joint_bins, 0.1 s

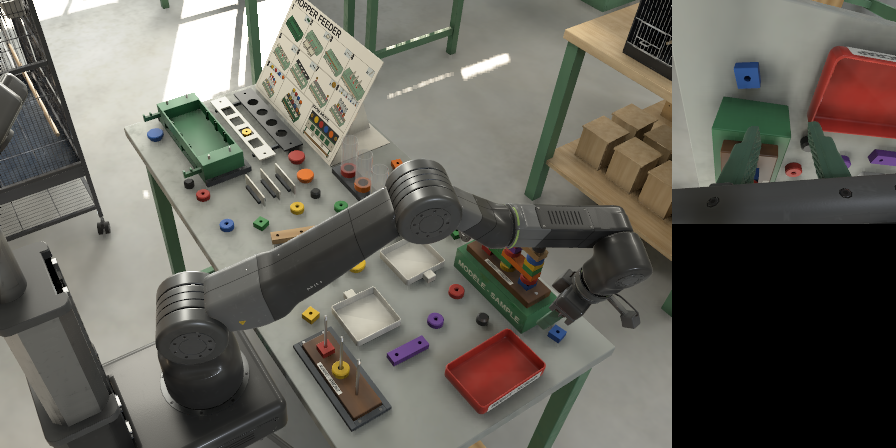R joints 21 67 33 15 93 50, 685 -244 95, -12 32 -94, -95 -32 1, 43. Torso joints 464. Base. Camera -89 -707 1143, 37 60 -71, 86 -51 1

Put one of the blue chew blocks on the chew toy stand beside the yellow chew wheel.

126 138 113 130 132 134 100 128 128 128 128
